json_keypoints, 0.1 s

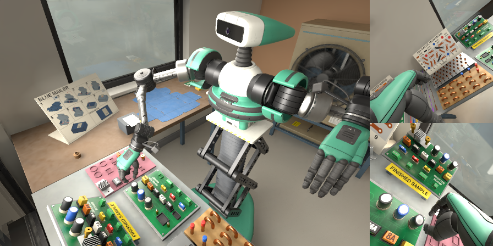R 534 -143 79, 1 0 -100, 100 0 1, 10, tips 15 29 125, 15 65 125, 6 43 74, -10 41 65, -22 39 59. L 297 420 394, 0 -1 -100, -100 0 0, 96, tips 15 12 123, 21 -106 124, 4 -106 125, -13 -107 122, -28 -104 102. Base. Camera 775 449 783, -56 -60 -57, -73 69 0
{"right": {"points": [532.7, -143.3, 199.3, 519.2, -143.0, 79.1, 549.4, -143.0, 79.5], "thumb": [15.2, 28.9, 124.8], "index": [15.2, 64.9, 125.1], "middle": [6.4, 43.3, 73.5], "ring": [-10.1, 40.7, 65.2], "little": [-21.8, 39.2, 59.2]}, "left": {"points": [296.7, 421.0, 513.6, 238.6, 420.1, 393.6, 354.6, 420.2, 393.6], "thumb": [15.1, 12.0, 123.1], "index": [21.1, -105.7, 124.2], "middle": [4.0, -106.2, 125.3], "ring": [-12.5, -106.9, 121.5], "little": [-28.1, -104.4, 102.2]}, "base": [0.0, 0.0, 0.000]}

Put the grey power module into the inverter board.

{"right": {"points": [555.3, -192.8, 192.0, 540.9, -192.2, 72.0, 571.0, -192.0, 72.1], "thumb": [15.4, 29.0, 124.8], "index": [15.1, 65.0, 125.1], "middle": [6.3, 43.3, 73.9], "ring": [-10.2, 40.8, 65.5], "little": [-21.2, 39.3, 58.8]}, "left": {"points": [296.7, 420.7, 513.6, 238.6, 419.8, 393.6, 354.6, 420.0, 393.6]}, "base": [-0.1, 0.1, 0.000]}
